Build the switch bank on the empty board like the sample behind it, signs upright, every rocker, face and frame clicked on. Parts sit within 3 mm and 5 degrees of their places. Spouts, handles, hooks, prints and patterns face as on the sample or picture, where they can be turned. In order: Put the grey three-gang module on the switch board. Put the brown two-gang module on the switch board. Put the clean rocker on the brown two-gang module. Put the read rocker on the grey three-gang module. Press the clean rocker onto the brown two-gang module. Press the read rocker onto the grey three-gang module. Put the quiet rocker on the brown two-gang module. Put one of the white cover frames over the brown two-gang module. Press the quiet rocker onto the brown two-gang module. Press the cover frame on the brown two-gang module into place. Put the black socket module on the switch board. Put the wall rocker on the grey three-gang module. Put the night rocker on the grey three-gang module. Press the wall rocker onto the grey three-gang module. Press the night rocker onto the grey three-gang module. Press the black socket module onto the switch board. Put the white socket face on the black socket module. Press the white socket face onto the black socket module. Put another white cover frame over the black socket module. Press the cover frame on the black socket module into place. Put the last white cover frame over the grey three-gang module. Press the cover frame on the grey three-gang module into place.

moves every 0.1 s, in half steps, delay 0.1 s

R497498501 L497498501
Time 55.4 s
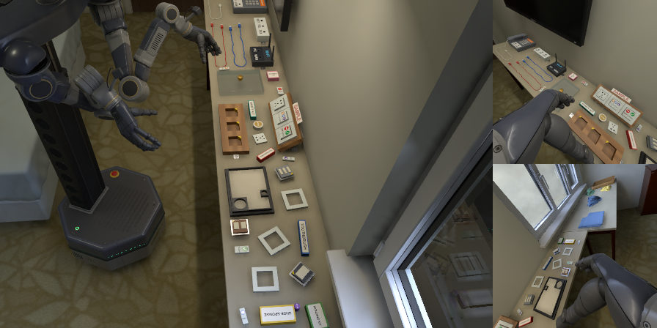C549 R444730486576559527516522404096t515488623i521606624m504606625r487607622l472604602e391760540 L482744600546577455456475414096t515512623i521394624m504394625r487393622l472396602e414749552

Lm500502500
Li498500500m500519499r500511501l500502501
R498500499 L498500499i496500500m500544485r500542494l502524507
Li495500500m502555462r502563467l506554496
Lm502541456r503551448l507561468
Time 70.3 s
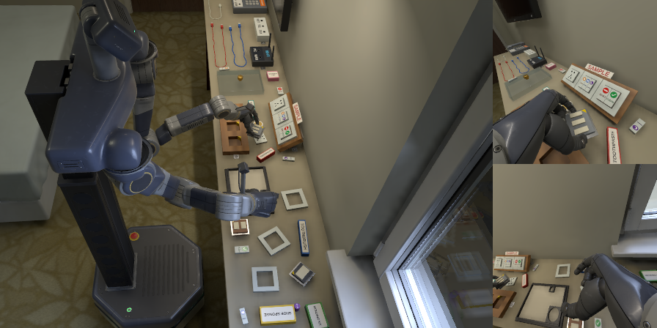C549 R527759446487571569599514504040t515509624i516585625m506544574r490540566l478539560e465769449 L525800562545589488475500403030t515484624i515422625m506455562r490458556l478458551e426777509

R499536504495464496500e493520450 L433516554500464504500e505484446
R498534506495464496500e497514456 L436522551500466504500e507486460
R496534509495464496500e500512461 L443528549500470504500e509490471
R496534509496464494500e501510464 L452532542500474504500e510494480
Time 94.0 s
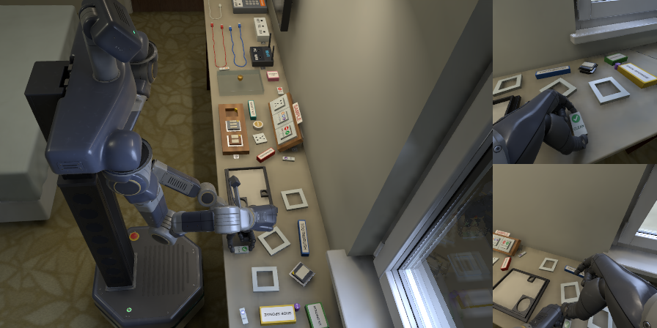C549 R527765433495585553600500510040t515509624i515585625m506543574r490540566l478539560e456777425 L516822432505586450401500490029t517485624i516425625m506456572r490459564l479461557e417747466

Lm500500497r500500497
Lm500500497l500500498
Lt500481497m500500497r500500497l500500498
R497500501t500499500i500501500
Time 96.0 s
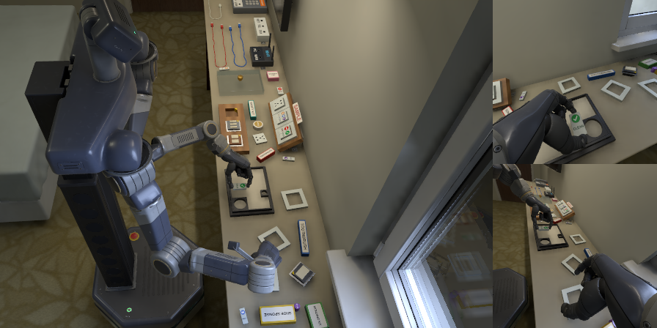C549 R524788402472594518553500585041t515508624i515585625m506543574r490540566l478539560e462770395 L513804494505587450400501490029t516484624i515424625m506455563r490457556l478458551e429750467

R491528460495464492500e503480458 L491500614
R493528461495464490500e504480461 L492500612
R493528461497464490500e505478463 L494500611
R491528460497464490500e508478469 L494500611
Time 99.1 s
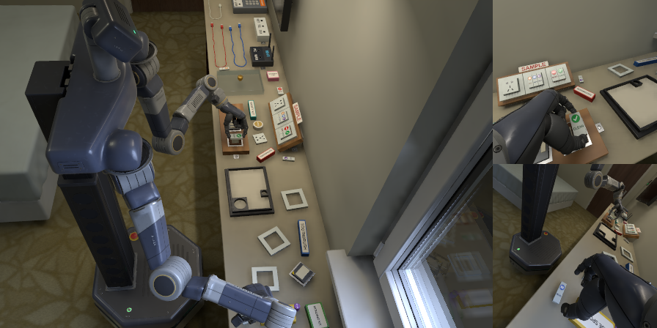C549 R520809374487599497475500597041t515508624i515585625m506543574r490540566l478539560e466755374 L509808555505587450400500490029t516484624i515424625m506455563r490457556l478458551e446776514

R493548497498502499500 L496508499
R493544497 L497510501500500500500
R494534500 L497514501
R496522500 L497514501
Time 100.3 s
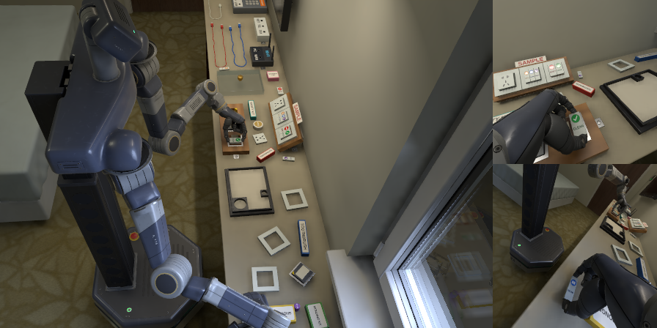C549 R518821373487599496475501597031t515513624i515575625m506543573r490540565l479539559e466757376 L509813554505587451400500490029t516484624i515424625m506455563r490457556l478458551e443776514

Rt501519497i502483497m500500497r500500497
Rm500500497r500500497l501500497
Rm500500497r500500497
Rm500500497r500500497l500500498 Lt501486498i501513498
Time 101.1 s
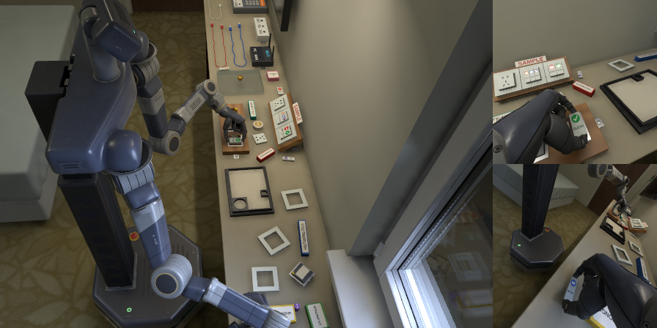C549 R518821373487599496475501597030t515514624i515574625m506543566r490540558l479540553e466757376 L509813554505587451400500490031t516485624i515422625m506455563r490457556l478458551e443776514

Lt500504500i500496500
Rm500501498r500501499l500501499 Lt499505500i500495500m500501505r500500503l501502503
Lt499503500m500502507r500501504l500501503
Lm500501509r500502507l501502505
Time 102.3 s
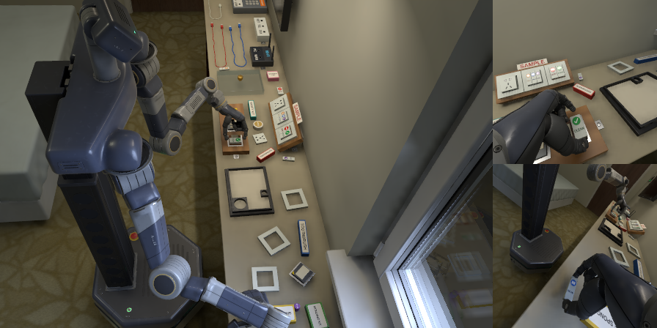C549 R518816373487599496475501597030t515515624i515574625m506545563r490543556l478542551e465757375 L509810554505588452400500490039t515490625i515417625m506456574r490459566l478460559e443776514

R498474499 L497498497525500503500t500489500i500512500
R498482499 L497498497531500503500t500489500e451504494
L499496497533500502500t500490500i500512500
L500498496533500502500t500492500i500506500
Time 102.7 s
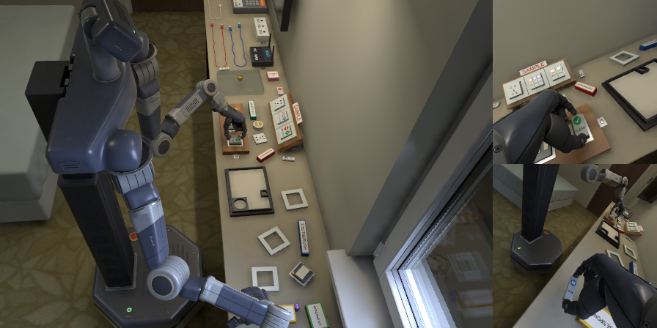C549 R518812373487599496476501597030t515515624i515574625m506545563r490543556l478542551e464757375 L509809555503596472400500490022t515479625i515429626m506456574r490460566l479461559e434777511

R499500502 L498500493533500504500t500497500i500504500
L498500495533500504500t500496500
L497500497526500504500t500497499i501505499
L497500497518502503500t500498500i500501500
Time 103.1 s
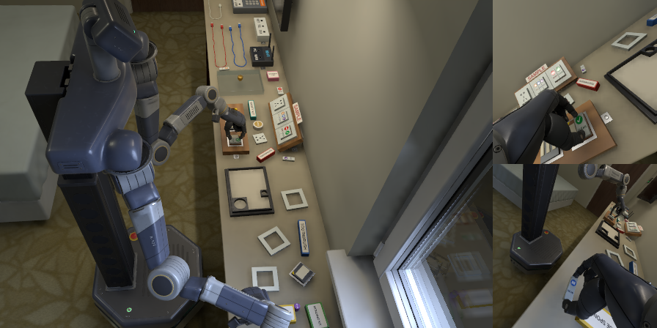C549 R518812373487599496476500597030t515515624i515574625m506545563r490543556l478542551e464756375 L509810554500600495400500490014t515474624i515433625m506456574r490460566l479461559e435773499

hold
L498500499502500501500
hold
hold
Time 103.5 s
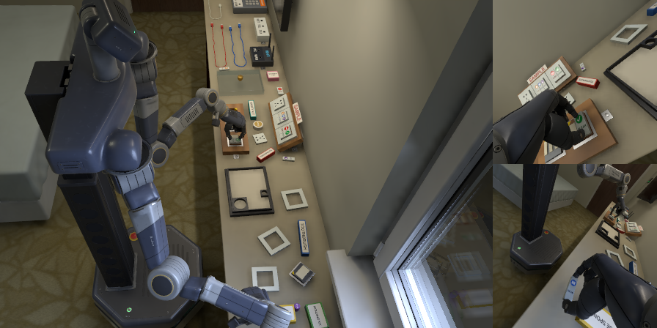C549 R518812373487599496476500597030t515515624i515574625m506545563r490543556l478542551e464757375 L509810554500600500400500490014t515474625i515433626m506456574r490460566l479461559e435773497

L499502502
L499508502
L497514501
L497518501
L497526501
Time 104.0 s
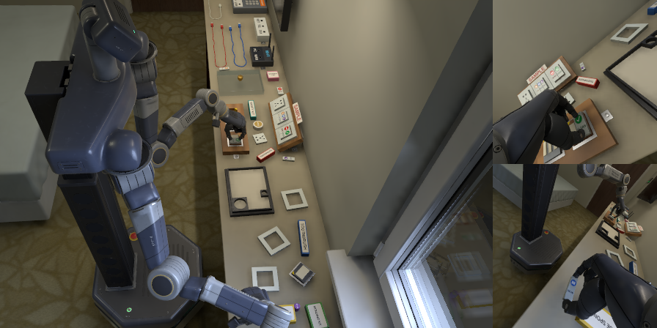C549 R518812373487599496476500597030t515515624i515574625m506545563r490543556l478542551e464756375 L509810554500600500400500490014t515474625i515433625m506456574r490460566l479461559e435772497

L497534501i500499500
L497538503
L497540501
hold
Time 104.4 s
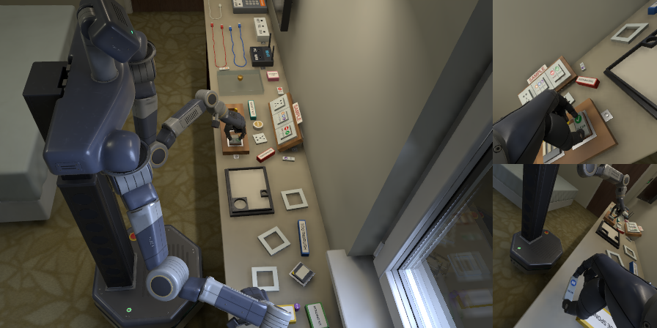C549 R517812373487599496476500597030t515515624i515574625m506545563r490543556l478542551e465756375 L509811554501600500400501490014t515474624i515433625m506456574r490460566l479461559e435772497

L499542502
Lt501498500i501503500
Lt501492499i501507499m500500498r500499498l500499498
R502496505 L497540501t501490498i501510498r500500498l500500498
R503492514499504502500 L497536501t501493499i501506499r500500498
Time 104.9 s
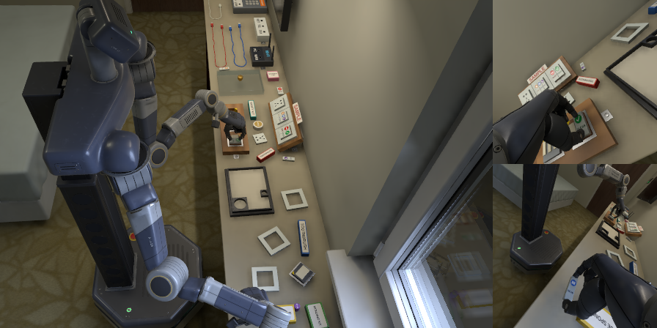C549 R517812373487599496476500597030t515515624i515574625m506545563r490543556l478542551e464757375 L509811554501600500401501490014t515474624i515433625m506456573r490460565l479461558e435773497

R501488526499508502500 L499528502t501500500i501500500m500501500r500500501l500500501
R499480547500514500500 L499514502t500505501i500495501m500500502
R497474565500520500500e466524511 L499498504497500501500t500506501i500493501r500500502l500500502
R494470583500528500500e457520507 L501478509494500500500t500517501i500482501
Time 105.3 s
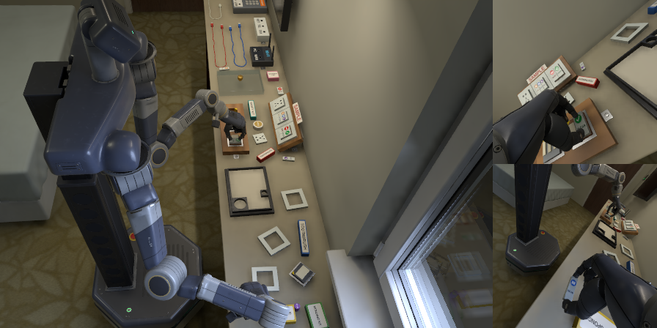C549 R518809380486599497483501599030t515515624i515574625m506545563r490543556l478542551e460761377 L509811554500600499400500490013t515474624i515434625m506457574r490460565l479461559e435773498

R492472595502532501500e454518508 L503462514488500498500t500519500i500477500e494516551
R493480587502530501500e463520518 L502464518486500497500t500512500i500488500e489520569
R494490573502524501500e472526528 L500476517484500498500t500504500i500498500e492518566
R495494564500522500500e476526534 L500484517484500498500e508510548
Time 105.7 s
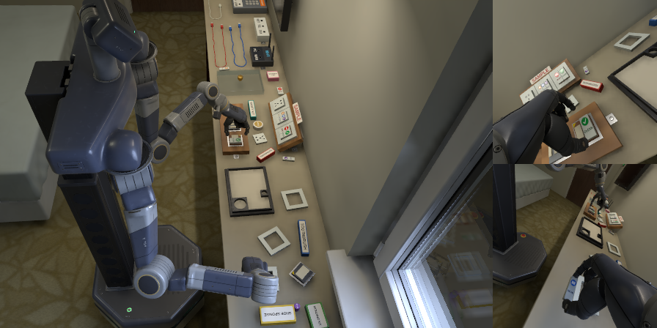C549 R517804399486599500505501600030t515515624i515574625m506545563r490543556l478542551e452766381 L510804557501600491400500490042t515492625i515413626m506456575r490460566l478461560e434777510

R496496567500522500500e477526538 L501488520481500499500t500499500e538500523
R494498573502524501500e474528546 L504486523477500498500e577488506
R494500579503526499500e474528552 L506482530475500497500e596480506
R494500590500530500500e470530561 L506478534472500496500
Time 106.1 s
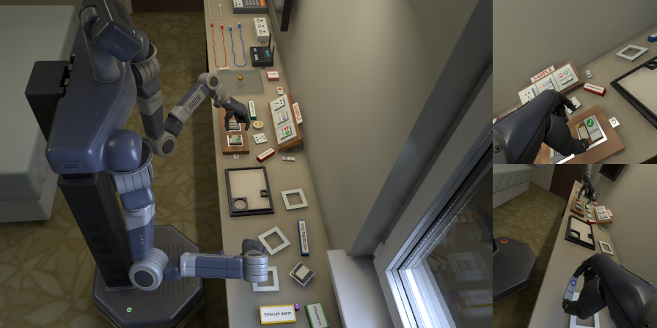C549 R516803415486599503523500597030t515515624i515574625m506545563r490543556l478542551e446772391 L511801561502597475400499491040t515491625i515416626m506456575r490460566l478461560e448775513

R492500602500534500500e467530575 L506476541467500496500
R491500610500536500500e463528587 L507478539469500497500
R492498612500538500500e464524595 L506482534475498497500
R492498612500538500500e462516601 L502486524482498497500
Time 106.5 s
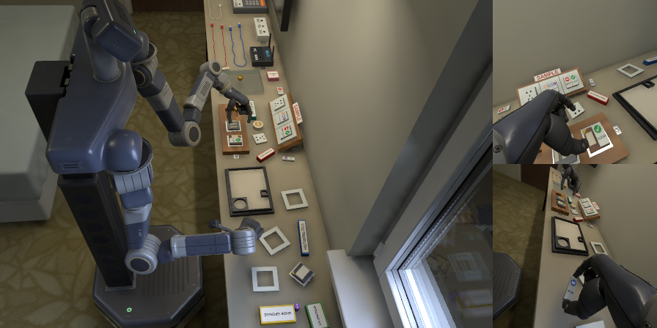C549 R515804437487599507547500588030t515515624i515574625m506545563r490543556l478542551e439778410 L513796568504589454400500491040t515491625i515416626m506456575r490460566l478461560e466769522

R491498610500538500500 L501490513487500499500
R491498608500538500500 L500494506494500500500
R491500608501536498500e458490589
R491500608498536499500e461486575
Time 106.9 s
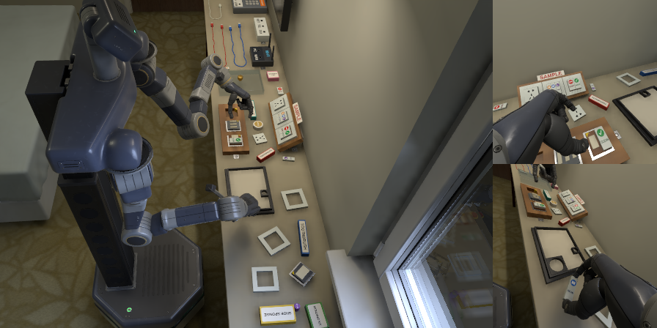C549 R514803462489599510571500571030t515515624i515574625m506545563r490543556l478542551e429778431 L514794570505585447400500491040t515491625i515416626m506456575r490460566l478461560e469767526

R491498608498538499500e466482568
R493498609500538500500e465474575
R493498609500538500500
R493494602500536500500
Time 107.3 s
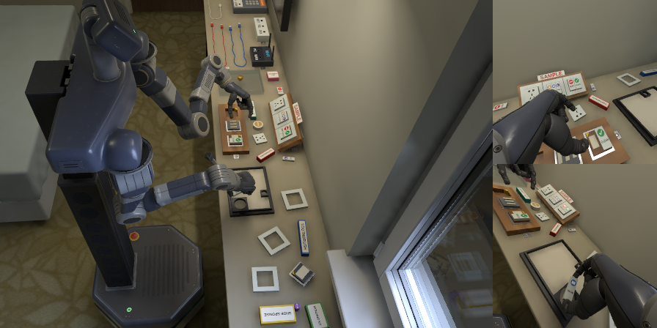C549 R512803487492599512588501548030t515515624i515574625m506545563r490543556l478542551e422772448 L514794570505585447400500490040t515491625i515416626m506456575r490460566l478461560e469767526

R491494597499534497500
R492494589499532497500
R495494581500530500500
R496494567500524500500
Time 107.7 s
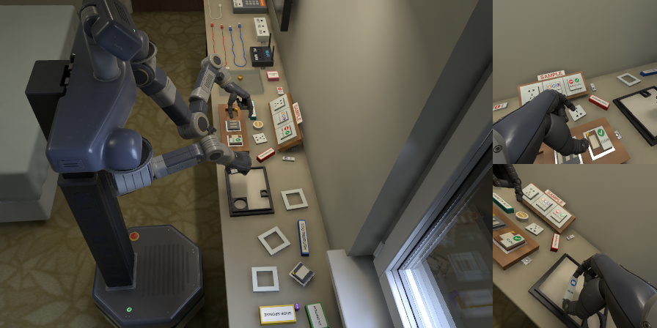C549 R511802509496599514597501525030t515515624i515574625m506545563r490543556l478542551e417761466 L513794571505585447400500490040t515491625i515416626m506456575r490460566l478461560e469767526

R497494554501520498500
R496496539501514498500
R497496525500510500500
R498498510
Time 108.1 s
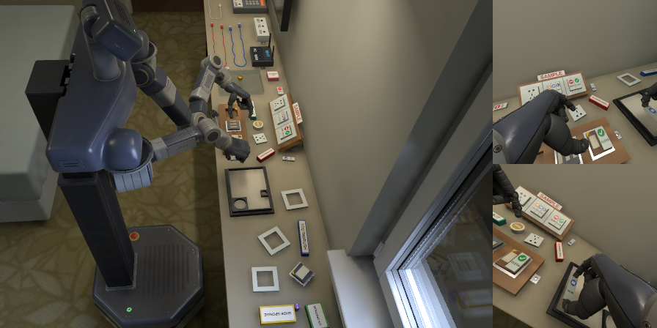C549 R511801520498599514599500512030t515515624i515574625m506545563r490543556l478542551e417755472 L514794571505585447400500490040t515491625i515416626m506456575r490460566l478461560e469767525

hold
hold
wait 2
L499498497
R498500493 L500498496
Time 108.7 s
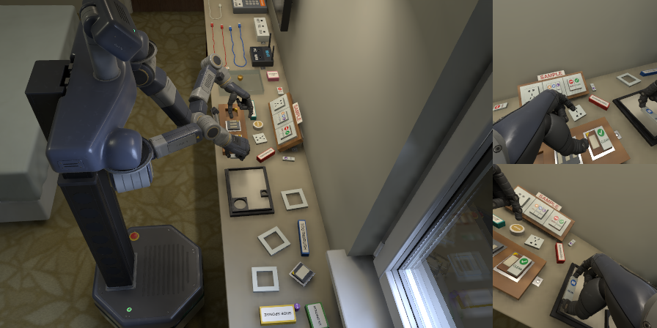C549 R511801521498599514599501510030t515515624i515574625m506545563r490543556l478542551e417755472 L514794570505585447400500490040t515491625i515416626m506456575r490460566l478461560e469767525

hold
hold
hold
B500502500
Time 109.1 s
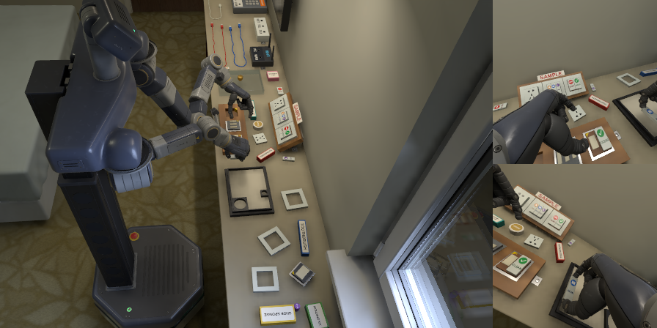C549 R511801521498599514599500510030t515515624i515574625m506545563r490543556l478542551e417755472 L514794570505585447400500490040t515491625i515416626m506456575r490460566l478461560e468767525

B500510500
R498500499 B500521500
B501532500
R497500507498500499500 B501541500
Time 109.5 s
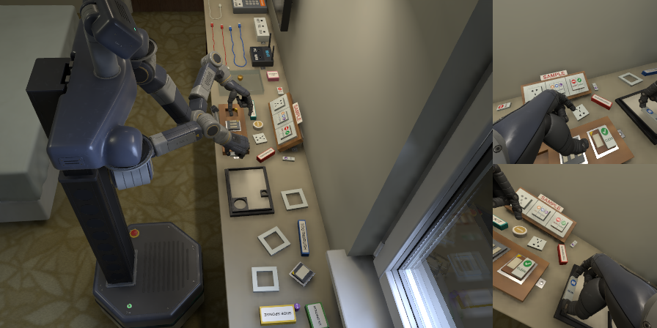C549 R510801528498599515599500510030t515515624i515574625m506545563r490543556l478542551e416755480 L513793577505585447400500490040t515491625i515416626m506456575r490460566l478461560e468767533

R498500506 B501549500
B500554501
B501556501
B501555500
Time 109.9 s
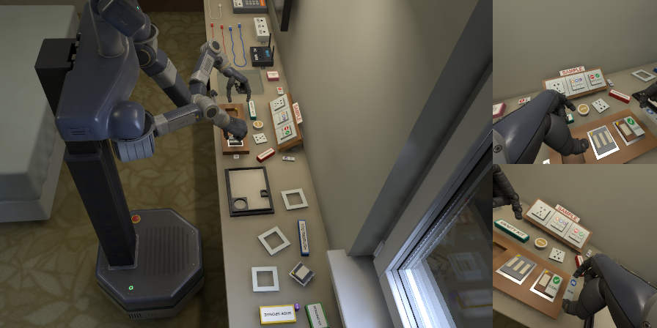C549 R508801552498599514599500510030t515515624i515574625m506545563r490543556l478542551e414755503 L511794602505585447400500490040t515491625i515416626m506456575r490460566l478461560e466767557

B501553500
B500548500
B501541500
B501532500
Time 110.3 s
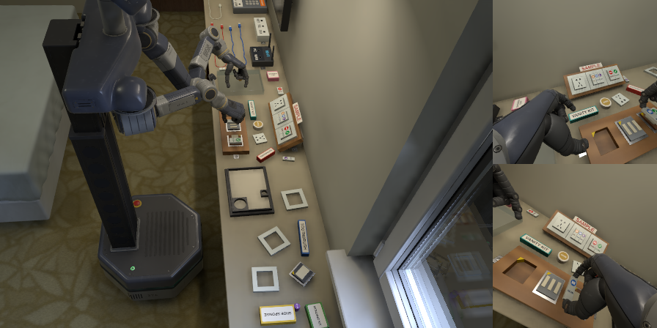C549 R506801574498599513599500510030t515515624i515574625m506545563r490543556l478542551e412755525 L509794623505585447400500490040t515491625i515416626m506456575r490460566l478461560e464767578

B500522501
B500510500
hold
hold
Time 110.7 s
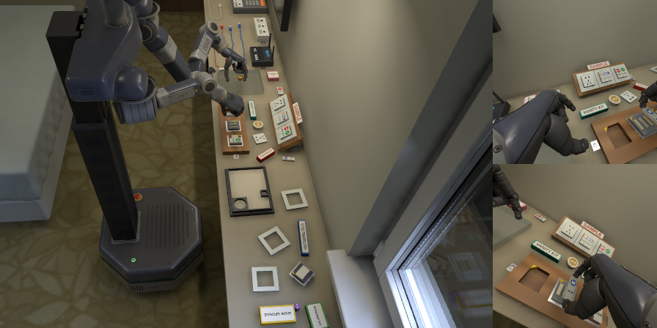C549 R506801579498599513599500510030t515515624i515574625m506545563r490543556l478542551e412755530 L508794629505585447400500490040t515491625i515416626m506456575r490460566l478461560e463767583

hold
hold
hold
hold
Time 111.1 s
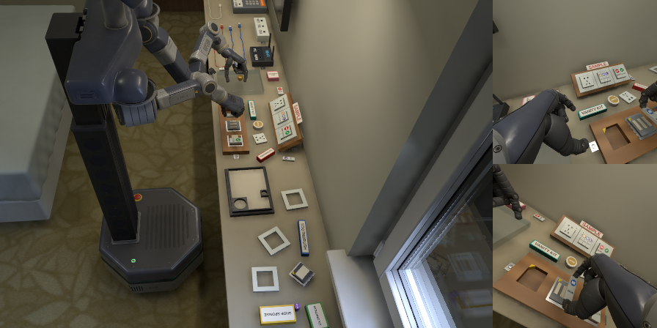C549 R506801579498599514599500510030t515515624i515574625m506545563r490543556l478542551e412755530 L508794629505585447400500490040t515491625i515416626m506456575r490460566l478461560e463767584

hold
hold
hold
hold
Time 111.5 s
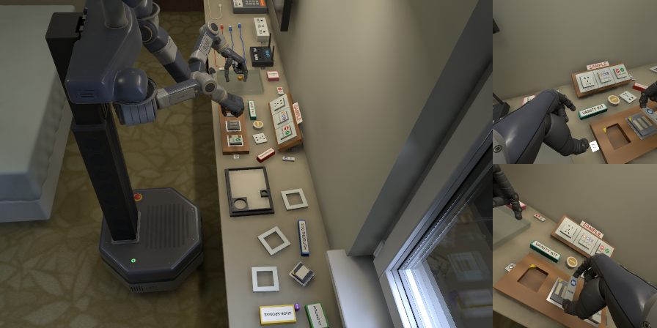C549 R506801579498599514599500510030t515515624i515574625m506545563r490543556l478542551e412755530 L508794628505585447400500490040t515491625i515416626m506456575r490460566l478461560e463767584

hold
L500496504502498501500
L505494510501494503500e499500508
Rt502518497 L509492516502490505500e496504511
L513492522503486508500e494504515
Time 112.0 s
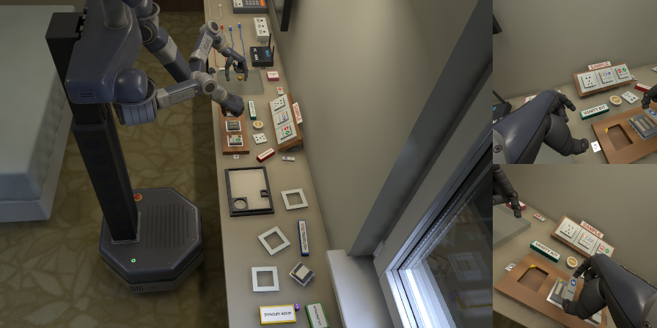C549 R506801579498599514599500510030t515515624i515574625m506545563r490543556l478542551e412755530 L509793630505585448401498487040t515491625i515416626m506456575r490460566l478461560e463767585

L517490530503482508500e493504519
L517488534505478508500e490504520
L520486538506474507500e488506521
L523484541506472507500e486506525
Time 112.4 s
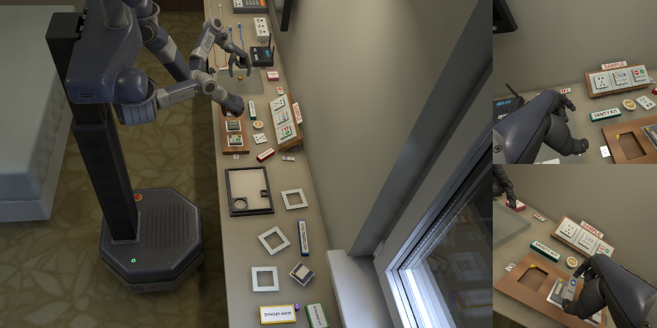C549 R506801579498599514599500510030t516515624i515574625m506545563r490543556l478542551e412755530 L514791638507587452404493473040t515491625i515416626m506456575r490460566l478461560e461768589

L526482544506470507500e484506530
L528482545506468507500e482506530
L527484542507466505500e479506528
L528484540508466501500e476508529
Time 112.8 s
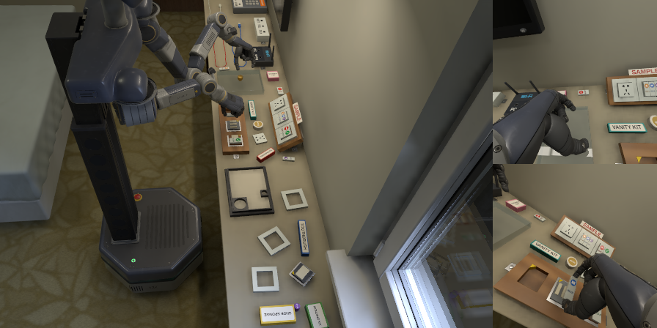C549 R506801579498599514599500510030t516515624i515574625m506545563r490543556l478542551e412755530 L520788648513590458414489451040t515491625i515416626m506456575r490460566l478461560e457769596

L529484537507466498500e474508529
L530486533505466498500e474506529
L530490528504468495500e472504528
L528492523503470493500e471504525
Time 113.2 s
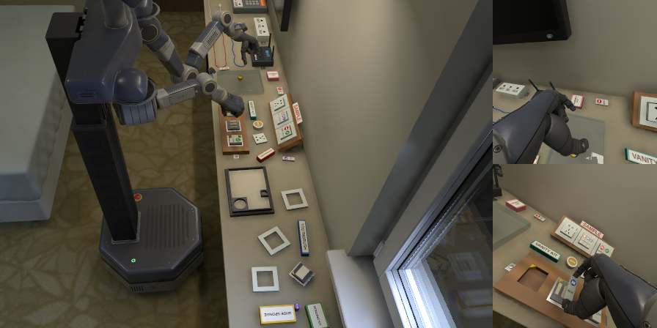C549 R506801579498599514599500510030t516515624i515574625m506545563r490543556l478542551e412755530 L527785657523591466429492430040t515491625i515416626m506456575r490460566l478461560e452771603

L525494518502472490500e473504522
L523498513502474490500e473504520
L522502508502476490500e473504520
L520504503500480489500e474504518
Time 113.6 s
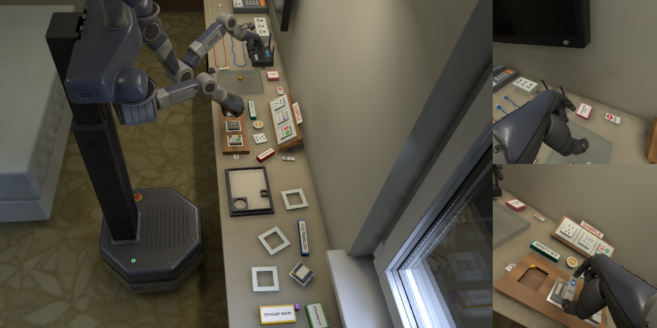C549 R506801579498599514599500510030t516515624i515574625m506545563r490543556l478542551e412755530 L534785661535590473444497417040t515491625i515416626m506456575r490460566l478461560e446772607

L517504500498484489500e477502515
L514506497497486490500e481500512
L510506495497488490500e483500511
L508506495497490492500e486502510
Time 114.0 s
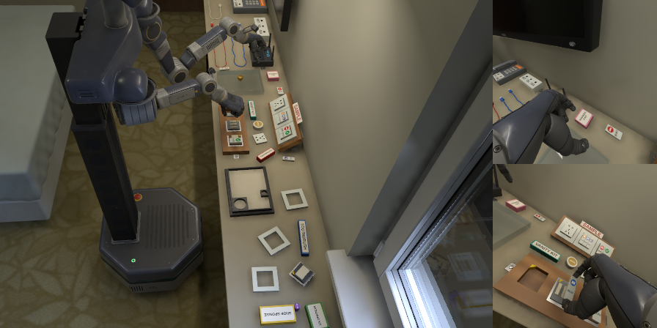C549 R506801579498599514599500510030t516515624i515574625m506545563r490543556l478542551e412755530 L538787662545586477455500411040t515491625i515416626m506456575r490460566l478461560e441772610

L507504494498494495500e490500509
L504502495500496496500e493500506
L501500496e495500502
Rt500518498i502482496
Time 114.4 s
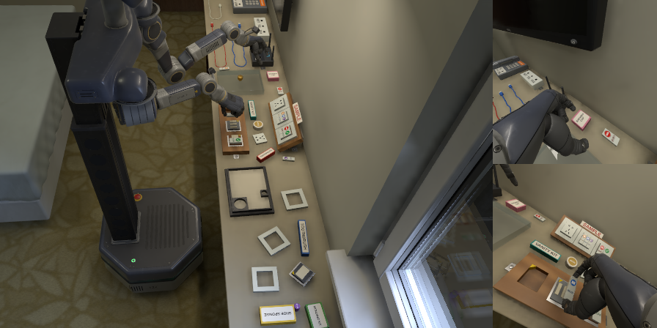C549 R506801579498599514599500510030t516515624i515574625m506545563r490543556l478542551e412755530 L540788661549584478459500409040t515491625i515416626m506456575r490460566l478461560e439772611

hold
hold
Re505506498
Re512520485
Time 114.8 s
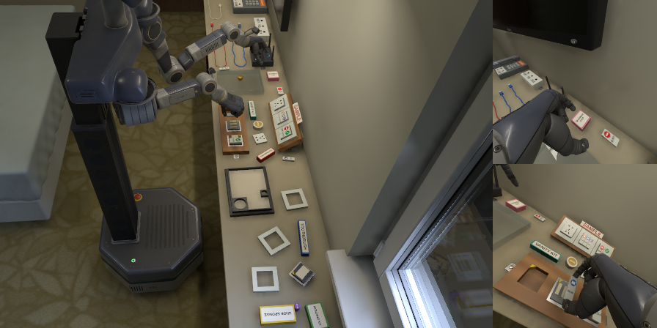C549 R506801579498599514599500510030t515515625i515574625m506545563r490543556l478542551e412756530 L540788661549584478459500409040t515491625i515416626m506456575r490460566l478461560e439772611

Re521530474
R499498497e524532471
Re526530471
R493500497e517524477
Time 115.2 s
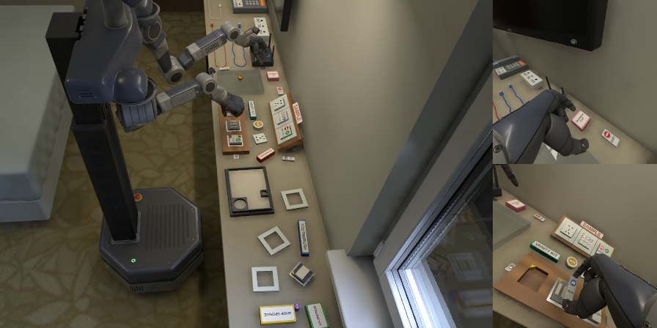C549 R506801579498599514599500510030t515515625i515574625m506545563r490543556l478542551e417762524 L540788661549584478459500409040t515491625i515416626m506456575r490460566l478461560e439772611

R482500497e501514481
R465502495
R445504494
R433508492
